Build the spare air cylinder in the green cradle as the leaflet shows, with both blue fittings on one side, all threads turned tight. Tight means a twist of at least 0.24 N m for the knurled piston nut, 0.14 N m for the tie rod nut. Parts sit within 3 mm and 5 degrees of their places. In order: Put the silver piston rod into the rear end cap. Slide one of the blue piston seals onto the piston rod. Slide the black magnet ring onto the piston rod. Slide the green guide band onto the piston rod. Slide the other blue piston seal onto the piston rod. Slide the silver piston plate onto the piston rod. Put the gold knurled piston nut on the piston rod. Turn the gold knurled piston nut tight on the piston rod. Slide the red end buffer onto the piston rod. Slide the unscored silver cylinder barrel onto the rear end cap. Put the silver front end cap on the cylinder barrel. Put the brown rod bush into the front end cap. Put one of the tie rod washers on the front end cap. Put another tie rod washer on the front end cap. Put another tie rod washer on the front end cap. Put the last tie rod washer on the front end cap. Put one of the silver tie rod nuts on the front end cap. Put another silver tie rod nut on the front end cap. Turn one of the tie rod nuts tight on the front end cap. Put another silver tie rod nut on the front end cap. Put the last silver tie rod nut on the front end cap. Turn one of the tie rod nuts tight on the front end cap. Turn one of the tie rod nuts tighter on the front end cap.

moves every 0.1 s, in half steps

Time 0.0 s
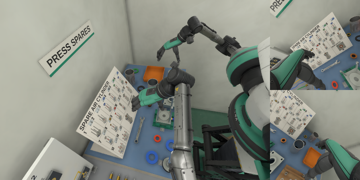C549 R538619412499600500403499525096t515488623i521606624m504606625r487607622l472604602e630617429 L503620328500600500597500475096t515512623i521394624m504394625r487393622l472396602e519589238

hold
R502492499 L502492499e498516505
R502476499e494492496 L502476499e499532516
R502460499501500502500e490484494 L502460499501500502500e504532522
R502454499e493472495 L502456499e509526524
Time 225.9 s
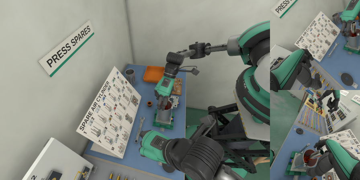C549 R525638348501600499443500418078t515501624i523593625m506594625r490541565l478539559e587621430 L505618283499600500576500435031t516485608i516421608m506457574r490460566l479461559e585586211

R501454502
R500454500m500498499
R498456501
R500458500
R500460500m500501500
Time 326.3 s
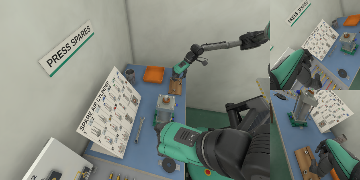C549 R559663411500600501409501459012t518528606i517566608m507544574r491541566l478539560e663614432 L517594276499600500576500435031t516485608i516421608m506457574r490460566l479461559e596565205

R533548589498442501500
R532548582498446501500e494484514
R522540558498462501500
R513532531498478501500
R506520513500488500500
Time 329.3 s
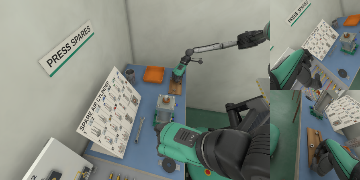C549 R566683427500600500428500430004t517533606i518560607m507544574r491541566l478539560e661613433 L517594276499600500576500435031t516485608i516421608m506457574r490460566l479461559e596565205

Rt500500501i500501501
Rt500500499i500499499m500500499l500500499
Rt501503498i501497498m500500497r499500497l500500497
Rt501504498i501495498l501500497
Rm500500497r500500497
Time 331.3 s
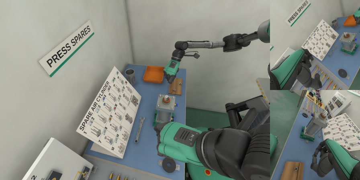C549 R542650394501600501440501420002t517535606i518558608m507545563r490542556l478541551e635614430 L517594277499600500576500435031t516485608i516421608m506457574r490460566l479461559e596565205

R449448425498492501500
R450448422498490501500
R451450419498490501500
R453454419500492500500
R453456419500492500500
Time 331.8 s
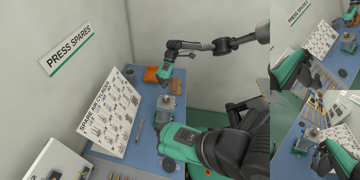C549 R528637373501600501447501415002t517535606i518558608m507545563r490542556l478541551e614612419 L517594277499600500576500435031t516485608i516421608m506457574r490460566l479461559e596565205

R454456416498490501500
R456464412499490503500
R461476408501490502500
R468488409500492500500
R476498416498494501500
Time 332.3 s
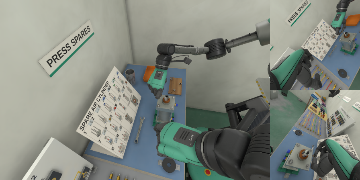C549 R516629349501600501455501411002t517535606i518558608m507545563r490542556l478541551e597605403 L517594276499600500576500435031t516485608i516421608m506457574r490460566l479461559e596565205

R487512446498496501500
R496524478
R499518498
hold
R501500502t501505498i501494496r499501500
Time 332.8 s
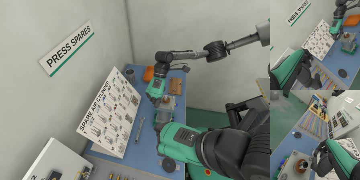C549 R514632341501600500456501410002t517535606i518558608m507545563r490542556l478541551e596605398 L517594277499600500576500435031t516485608i516421608m506457574r490460566l479461559e596565205

hold
hold
R502506504
R502512508501498502500
R502514508
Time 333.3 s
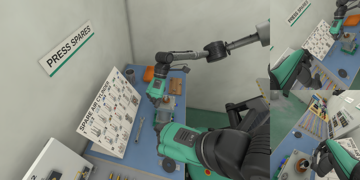C549 R515634342500600501457501410002t518534606i518558607m507545563r489543556l478541551e596605399 L517594276499600500576500435031t516485608i516421608m506457574r490460566l479461559e596565205

R502510508
R502506504
hold
hold
hold
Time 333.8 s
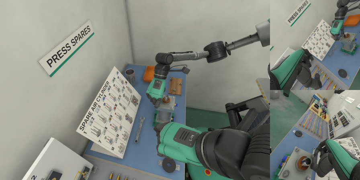C549 R515635343500600501457501410002t518534606i518558607m507545563r489543556l478541551e597606399 L517594276499600500576500435031t516485608i516421608m506457574r490460566l479461559e596565205

R497502499
R495506498
R495508498
R496506497
R499506498
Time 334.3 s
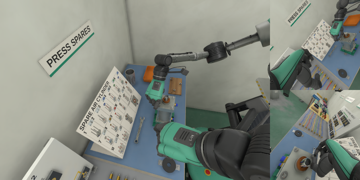C549 R514637342500600501457501410002t518534606i518558607m507545563r489543556l478541551e596606398 L517594276499600500576500435031t516485608i516421608m506457574r490460566l479461559e596565205

R500506500
R501504502
hold
hold
R501504502
R501506502t500504499i501495498
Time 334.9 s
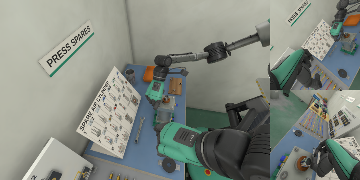C549 R514638342500600501457501410002t518534606i518558607m507545563r489543556l478541551e597606398 L516594276499600500576500435031t516485608i516421608m506457574r490460566l479461559e596565205

Rt500501500i500498499
Rt500499500i500501500
Rt500499500
Rt500498500i500502500
Rt500497500i500502500
R500500500i499502500
hold
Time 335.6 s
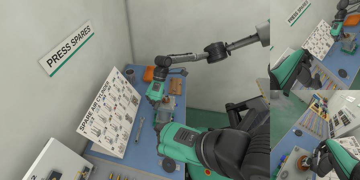C549 R514638343500600501457501410008t518531606i518562607m507545563r489543556l478541551e597606398 L517594276499600500576500435031t516485608i516421608m506457574r490460566l479461559e596565205

R502498499i500502500m500499504r500499502l500499502
R502488499m500498507r500498506l501498505
R500478500i500501500m500498507r500499504l500499504
R500474500m500500506r501497504
R500476500m499501505r501498504l500500502
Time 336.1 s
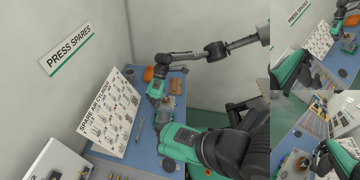C549 R514634342500600501457501410008t518531606i518563607m507543571r490540562l478540555e596605398 L517594276499600500576500435031t516485608i516421608m506457574r490460566l479461559e596565205

R500484500
Rm500500502r500500502
Rr499501502l501499503
hold
R499498503t500497500i500503500
R502490513
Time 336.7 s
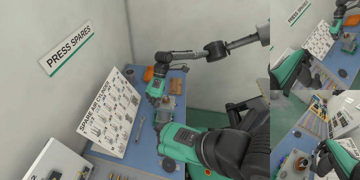C549 R514633343500600501457501410009t518530606i518564608m506543574r490540566l479539559e596605398 L517594276499600500576500435031t516485608i516421608m506457574r490460566l479461559e596565205

R507482528500498500500
R517488556498494501500
R527498581498492501500
R538506593500490500500
R544510592502490499500
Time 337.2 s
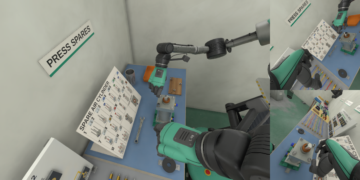C549 R520631359499600500462500407013t518528606i518566608m506543574r490540566l479539560e602607409 L517594276499600500576500435031t516485608i516421608m506457574r490460566l479461559e596565205

R548514588500490500500
R555516584500490500500
R558522581501490497500
R557530579501490497500
R555540575500490500500
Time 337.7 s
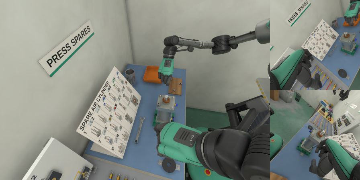C549 R534637382499600500471500404013t518528606i518566608m506543574r490540566l479539560e617610423 L517594276499600500576500435031t516485608i516421608m506457574r490460566l479461559e596565205

R555548569500490500500
R554558563499490498500
R552562559499490498500
R551564557502490499500
R551566557502490499500
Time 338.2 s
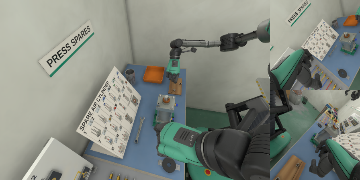C549 R549652399499600500480500402013t518528606i518566608m506543574r490540566l479539560e633612431 L517594276499600500576500435031t516485608i516421608m506457574r490460566l479461559e596565205

R552566559500490500500
R552564559500490500500
R550562555499490498500
R546560551499492498500
R531550536500494500500
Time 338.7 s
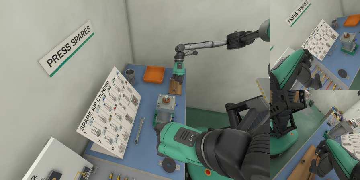C549 R563670415500600499489499401013t518528606i518566608m506543574r490540566l479539560e644612434 L517594277499600500576500435031t516485608i516421608m506457574r490460566l479461559e596565205

R518538518
R508520507
R503506501
hold
hold
R497510499502500499500
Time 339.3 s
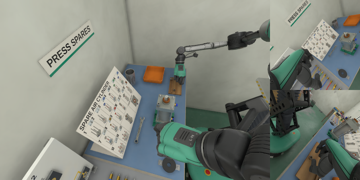C549 R566675417500600499490499401013t518528606i518566608m506543574r490540566l479539560e646613433 L517594276499600500576500435031t516485608i516421608m506457574r490460566l479461559e596565205

R496524497
R498528496
R499526498
R500524500
R500518500
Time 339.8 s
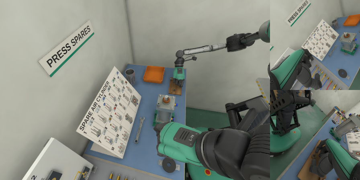C549 R565682417500600500490500400013t518528606i518566608m506543574r490540566l479539560e644615431 L517594276499600500576500435031t516485608i516421608m506457574r490460566l479461559e596565205

R500510500
hold
Ri499500501
hold
Rt500503501i500498501
Rt500505500i501496500
Ri501496500
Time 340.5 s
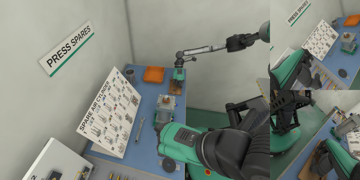C549 R565683417500600500490500400009t518530606i518564607m506543574r490540566l479539560e643615431 L517594276499600500576500435031t516485608i516421608m506457574r490460566l479461559e596565205

Ri500495500
Rt500502500
Ri500496501
Rt500502501i501496501
Rt500503500i501496500
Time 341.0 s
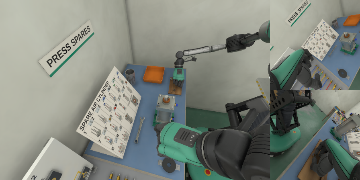C549 R565683417500600500490500400003t518534606i518559608m507543574r490540566l479539560e643615431 L517594276499600500576500435031t516485608i516421608m506457574r490460566l479461559e596565205

Rt500503500i500495500
Rt500503500i500495500
Rt500503500
Rt500503500i501496500
Rt500503500i500498500
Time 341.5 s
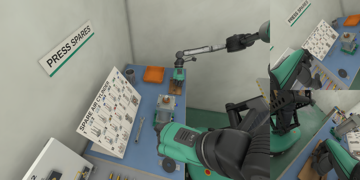C549 R565683417500600500490500400000t518538606i519552607m507543574r490540566l479539560e643615431 L517594276499600500576500435031t516485608i516421608m506457574r490460566l479461559e596565205

Rt500504500
Rt500504500
Rt500500499
Rt500502498i500497499m500500499r500500499l500500499
Rt501504497i501495498m500500497r500500497l501500497
Rt501506497i501494497
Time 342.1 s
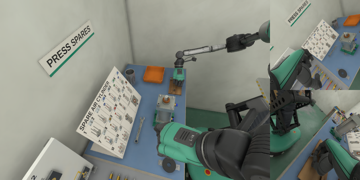C549 R565683417500600500490500400000t517540606i519551607m507543573r490540565l479539558e643615431 L517594276499600500576500435031t516485608i516421608m506457574r490460566l479461559e596565205

Rm500500497r500500497l501501497
Rm500500497r500500497l501500497
R501492502m500500497r500500497l500500498
R501480502m500500497r500500497l500500498
R500466500m500500497r500501497l500500498
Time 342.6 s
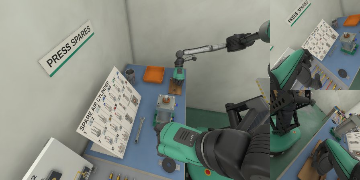C549 R565681417500600500490500400000t518540606i519551607m507544568r490540560l479539554e644615431 L517594277499600500576500435031t516485608i516421608m506457574r490460566l479461559e596565205

R497458499t500502500i500499500m500500497l500501498
R479440495t500501500m500501498
R458424487t500501499m500501500r500502500l500501500
R444420477502502499500m500500501r500501501l500500501
R438422466m500500502l500500502
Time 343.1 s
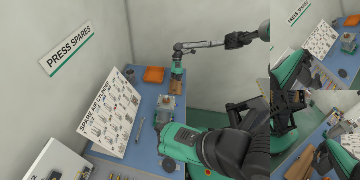C549 R557664414500600501489501401000t517539606i519551608m507544566r490542559l478540553e639612433 L517594277499600500576500435031t516485608i516421608m506457574r490460566l479461559e596565205

R439428450500502500500r500500501
R444436436r500500501
R445442429500502500500m500500501
R445444425
R445448422
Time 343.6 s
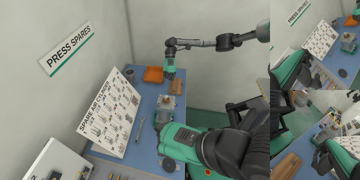C549 R541647397500600501488501401000t517539606i519551608m507544567r490542560l478540554e622610427 L517594276499600500576500435031t516485608i516421608m506457574r490460566l479461559e596565205

R448454419498502501500
R451458415
R452460412500502500500
R451462411500502500500
R452462412
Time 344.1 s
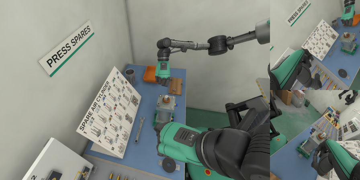C549 R527635374501600501487501401000t517539606i519551608m507544568r490542560l478540554e605606415 L517594277499600500576500435031t516485608i516421608m506457574r490460566l479461559e596565205

R456464417499502503500
R461470426
R474494453500502500500
R489514479
R497516495
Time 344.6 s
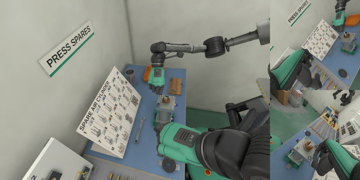C549 R518631358501600501485501401000t517539606i519551608m507544568r490542560l478540554e596602404 L516594276499600500576500435031t516485608i516421608m506457574r490460566l479461559e596565205

hold
hold
hold
R504482504
R511466513t501499500i500503500m499500502r500499502l501500501
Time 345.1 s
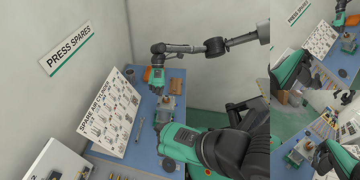C549 R518631358500600501485501401000t517539606i519551608m507544568r490542560l478540554e596602404 L516594276499600500576500435031t516485608i516421608m506457574r490460566l479461559e596565205

R530472538t500493500i499510500m499499504r500498503l500500502
R550490564498498501500t500489501i498514500m500499504r500499505
R562504579t500490502m500499504r500500504l500500502e557522565
R563514581500498500500t500494500i499506500m500500502r500500502
R561528577m500501502r500500501l500500502
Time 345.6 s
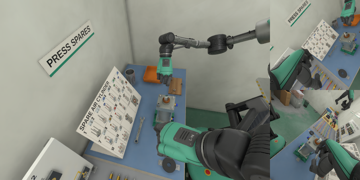C549 R531629374499600500486500401011t517528607i517565608m506543573r490540565l478540557e608606418 L517594277499600500576500435031t516485608i516421608m506457574r490460566l479461559e596565205

R558544572
R553556565500498500500
R548564561l501499501
R546568560501498497500l501499501
R546568560501498497500
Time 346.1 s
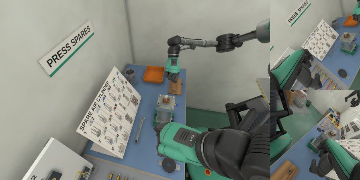C549 R545644392499600500487500401013t517527606i517566608m506544574r490540566l479539559e626612428 L517594276499600500576500435031t516485608i516421608m506457574r490460566l479461559e596565205

R547568559500498500500
R547568559500498500500
R546568557500498500500
R545568558500498500500
R544566556
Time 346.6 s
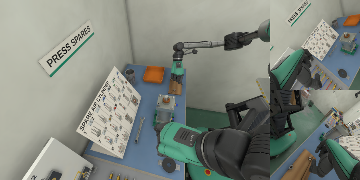C549 R558663408499600500489500401013t517527606i517566608m506544574r490540566l479539559e641613433 L517594276499600500576500435031t516485608i516421608m506457574r490460566l479461559e596565205

R542562553
R530552537
R516538519
R505520506
hold
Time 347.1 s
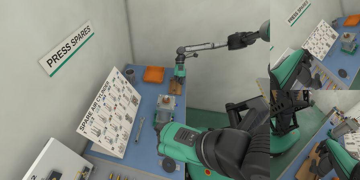C549 R565675417500600500489499401013t517527606i517566608m506544574r490540566l479539559e646613433 L517594277499600500576500435031t516485608i516421608m506457574r490460566l479461559e596565205

hold
hold
R505510502500508500500
R513520503500516500500
R513526503500518500500
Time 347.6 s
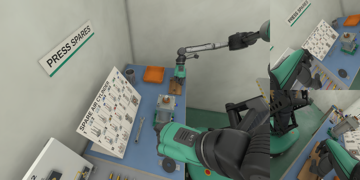C549 R566678417500600500484500401013t517527606i517566608m506544574r490540566l479539559e648614433 L516594276499600500576500435031t516485608i516421608m506457574r490460566l479461559e596565205

R510526502500514500500
R505526502500508500500
R502522499
hold
R500502500
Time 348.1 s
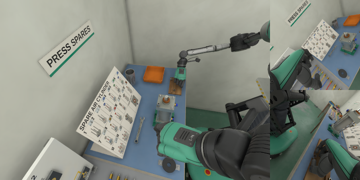C549 R568683417500600500477500403013t517527606i517566607m506544574r490540566l479539559e650615432 L517594276499600500576500435031t516485608i516421608m506457574r490460566l479461559e596565205

hold
R500502500t500501501
Rt500503501i500498501
Rt500505500i500496500
Ri500495500
Ri500495500
Rt500502500i500496500
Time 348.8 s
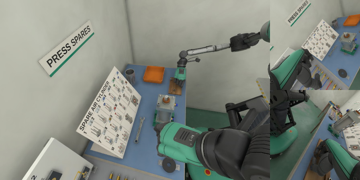C549 R567683417499600500477500403005t517532606i518561607m506544574r490540566l479539559e650615432 L517594276499600500576500435031t516485608i516421608m506457574r490460566l479461559e596565205

Ri500496500
Rt500502500i500496500
Rt500503501i500496501
Ri500496501
Rt500503500i500496501
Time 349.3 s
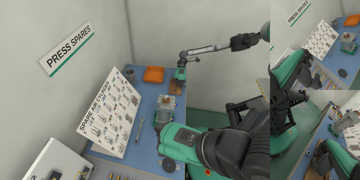C549 R567683417499600500477499403000t517536607i519555608m506544574r490540566l479539559e650615432 L517594276499600500576500435031t516485608i516421608m506457574r490460566l479461559e596565205

Rt500503500i501495500
Rt500503500
Rt500503500
Rt500504500
Rt500504500
Rt500500499
Rt500503498i500496498m500500499r500500499l500500499
Rt501505497i501494497m500500497r500500497l500500497
Rt501506497i501494497
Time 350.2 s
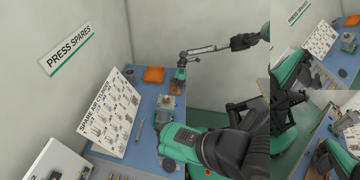C549 R567683417499600500477500403000t517540606i519551607m507544573r490540565l479539558e650615432 L517594276499600500576500435031t516485608i516421608m506457574r490460566l479461559e596565205

Rm500500497r500500497l501500497
Rm500500497r500500497
R501492502m500500497r500500497l501501498
R501482502m500500497r500500497l500500498
R500476500t501506497m500500497r500500497l500500498
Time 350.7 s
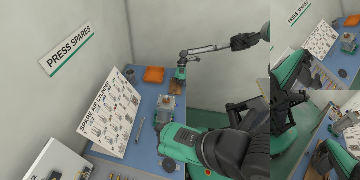C549 R568682417500600500477500403000t517540606i519551607m507544568r491540560l479540554e650615432 L517594277499600500576500435031t516485608i516421608m506457574r490460566l479461559e596565205

R500478500m500500497l500500498
R500486500i501494497m500500497r500501498l500501498
Rm500500497
Rm500501498r499501499l500501499
Rm500501498r499501499l500501499
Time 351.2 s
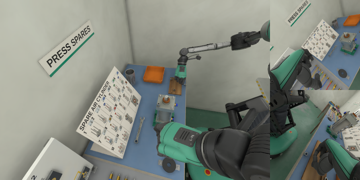C549 R568679417500600500477500403000t517540606i519550607m507545563r490541557l479541552e651614433 L517594276499600500576500435031t516485608i516421608m506457574r490460566l479461559e596565205

R502500499i501495497m500501499
R508500498502506499500t501501498i501500498m500500502r500500501l500500501
R516500496502514499500t500493500i499510500m500498506r500500504l500499503
R520500495500516500500t500487501i498516500m500499508r500499508l500499505
R521500496500516500500t500488502i498514501l500499504
